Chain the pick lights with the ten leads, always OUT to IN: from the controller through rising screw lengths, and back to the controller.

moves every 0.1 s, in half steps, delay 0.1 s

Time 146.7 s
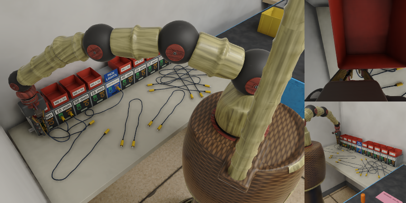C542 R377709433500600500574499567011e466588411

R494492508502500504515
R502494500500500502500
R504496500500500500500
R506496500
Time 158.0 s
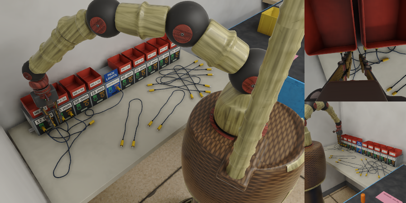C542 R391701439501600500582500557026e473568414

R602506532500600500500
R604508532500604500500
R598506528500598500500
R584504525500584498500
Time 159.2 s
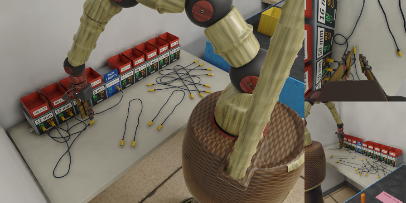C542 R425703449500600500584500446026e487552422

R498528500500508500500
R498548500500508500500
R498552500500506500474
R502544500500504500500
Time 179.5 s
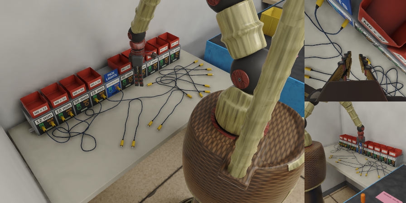C542 R486702513499600500504500600026e521549459

R573504558502458498500
R548500539502470498500
R525496517502484498500
hold
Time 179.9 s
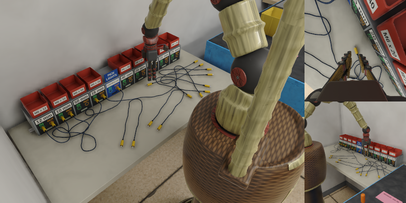C542 R500704525500600500477500597026e530551466

hold
hold
hold
hold
hold
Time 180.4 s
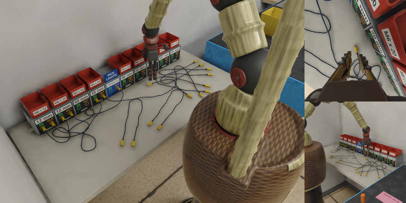C542 R500704525500600500476500597026e530551466

R500496496
hold
hold
hold
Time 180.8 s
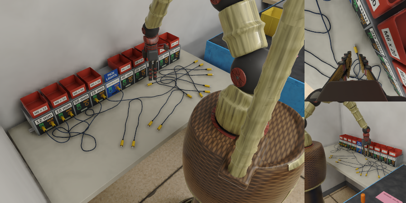C542 R500704525500600500476500597026e530551466

R500510500500486500500
R498526502500472500500
R498546504500464500500
R496554506500466502474
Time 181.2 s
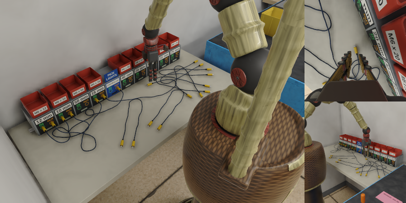C542 R500706525501600500467500595026e530554468

R498548502500478502500
R500532500
R502512498
R502500496502500500500
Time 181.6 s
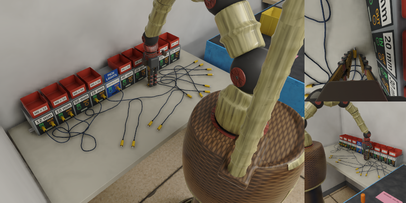C542 R500717527500600499452501588026e528562471

hold
hold
hold
hold
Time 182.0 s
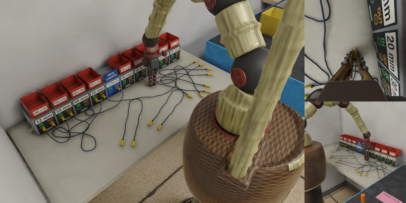C542 R500717526500600500452500588011e528563471

R500498498
hold
hold
R500476498
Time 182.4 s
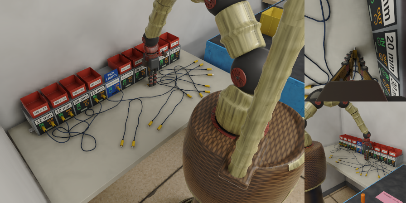C542 R500717526500600500452500588011e528563471

R500452496500502500500
R500430494500512500500
R499430488500526500500
R493448486500554500500
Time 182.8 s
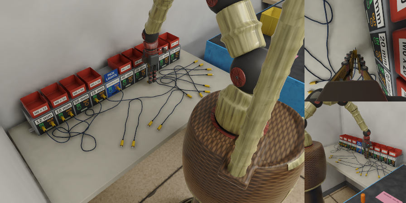C542 R500710526500600500455500589011e529556469

R487474483498578500500
R483494479498596500500
R479500479500604500500
R479502479500604500500
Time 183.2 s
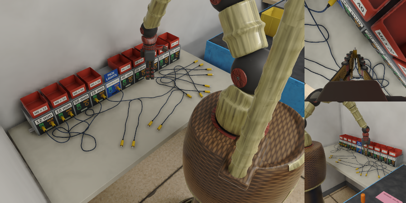C542 R497703523500600500504500600011e529551465

R479504485500596500500
R474512501498576502500
R467520518500552502500
R471520524500530500500
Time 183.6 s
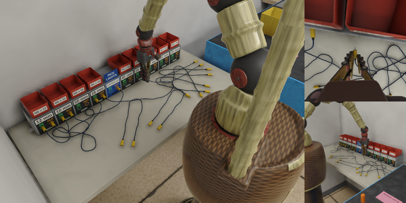C542 R492705521500600500564500576011e525553465

R479514519500514500500
R490504509
hold
R502494498502500502500
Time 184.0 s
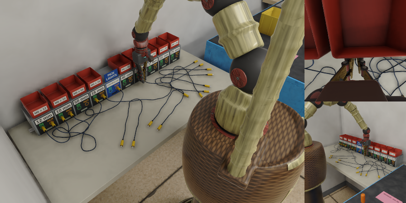C542 R488709526500600499575500567011e523559467

hold
hold
hold
R496494498
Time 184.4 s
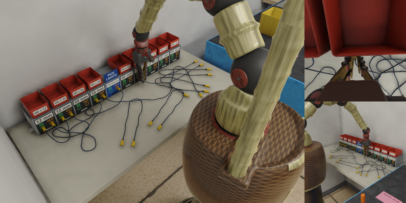C542 R488709526499600500575500567011e523559467

R494492498498498498500
R494492500
R496496502
R494496504
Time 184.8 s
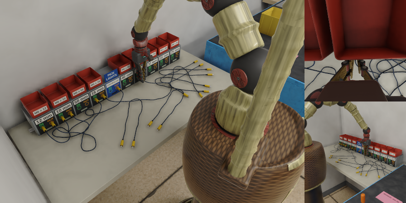C542 R487708526501600499574501567011e522559467

R492496504
R492494506502500502500
R490492509
R489490513504500504500
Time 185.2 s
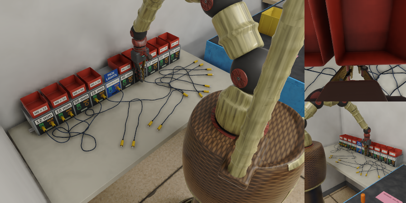C542 R486709527501600499574501567011e522560468

R487490515
R485490517
R483488519506500504500
R481488521
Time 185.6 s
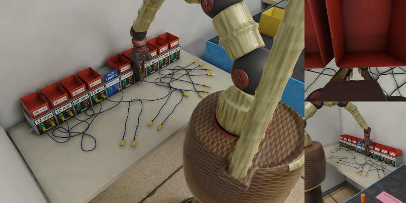C542 R485708528500600498574501567011e522562468

R481486523
R483486521506500506500
hold
hold
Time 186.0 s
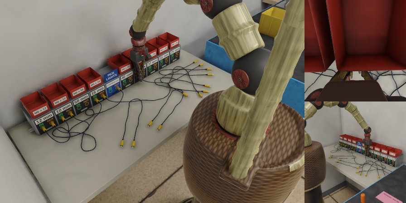C542 R484709529500600499574501567011e521562469

hold
R492490508504500502515
R500494500502500500500
R502494498
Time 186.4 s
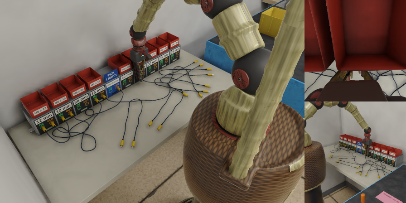C542 R484709529500600499574501567011e521562469

hold
hold
hold
hold
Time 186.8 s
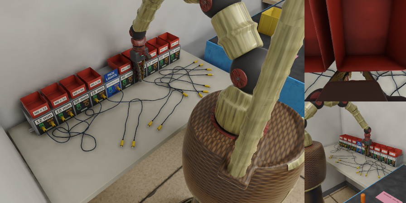C542 R484709529500600499574501567021e522561468

R502496496
hold
hold
hold
R510474491500502500500
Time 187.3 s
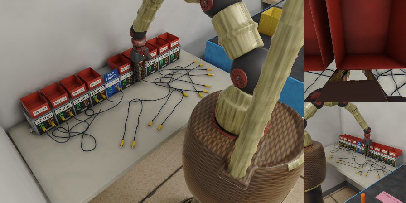C542 R485709529500600499574501567026e522561468

R522454491500506500500
R544450505500518500500
R569466522500532500500
R595484547500548500500
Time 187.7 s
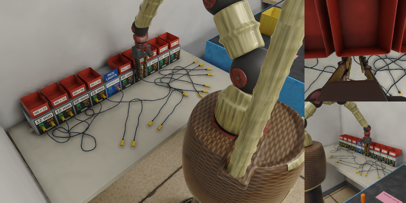C542 R489702528500600500578500563026e525555467

R610496564500560500500
R618502571500566498500
R620502571500566498500
R620500569500566498500
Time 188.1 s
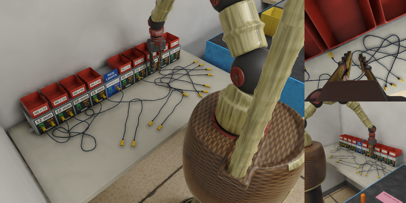C542 R510701541499600499596501528026e537555473

R618500571502568500500
R618500573502568500500
R617502575502566498500
R617500577502566498500
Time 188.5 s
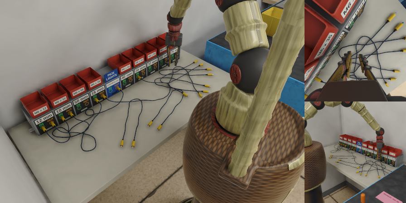C542 R535702556499600499598501480026e552561481

R615502576502566498500
R610500572502564498500
R600500566502558498500
R577500550502544500500
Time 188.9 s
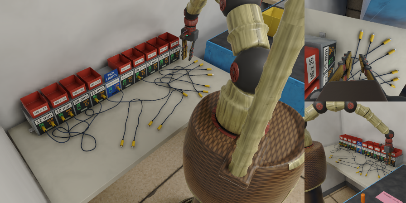C542 R558703573500600499578500438026e565571488

R550498531502530500500
R523496513
R506494502502504498500
hold
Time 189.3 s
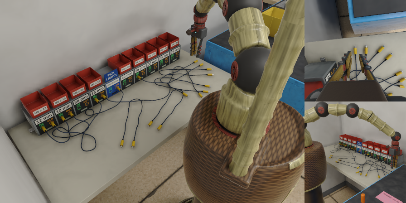C542 R570704581500600499561500421026e572578491

hold
hold
hold
R498514494
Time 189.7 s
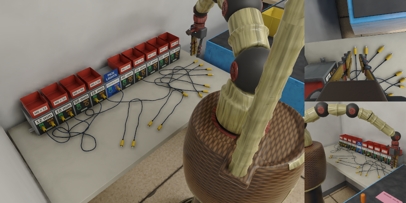C542 R570704581500600500561500421026e571578491

R496532492500498500500
R493550488500496500500
R496554492500496500474
R498544494
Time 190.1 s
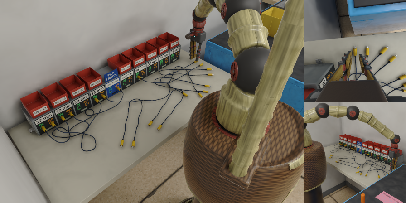C542 R569711580500600500562499422026e571583491

R500528496
hold
R502498496
hold
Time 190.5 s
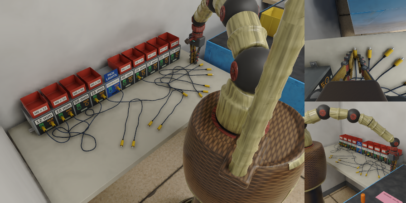C542 R569717580500600500563500422012e571588492

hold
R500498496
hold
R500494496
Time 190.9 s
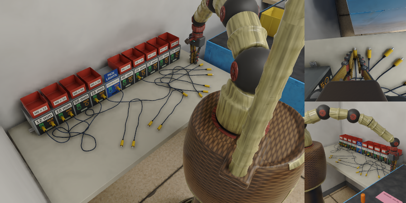C542 R569717580500600500563499422011e571589492

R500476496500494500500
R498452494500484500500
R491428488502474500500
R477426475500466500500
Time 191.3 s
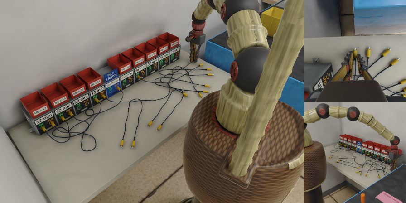C542 R569712580500600500568500427012e571585492

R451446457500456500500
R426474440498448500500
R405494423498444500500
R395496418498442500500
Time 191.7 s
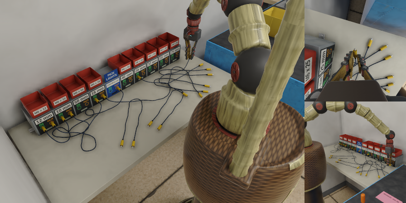C542 R557703570500600500588500453012e565570487

R393496412498440500500
R395498412498438500500
R397498414500438502500
R397498414498438502500
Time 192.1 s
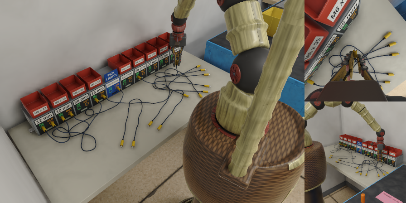C542 R535703553501600500600499495011e553560480

R395498414498440500500
R395498416498440500500
R399500420498442502500
R406502433500446502500
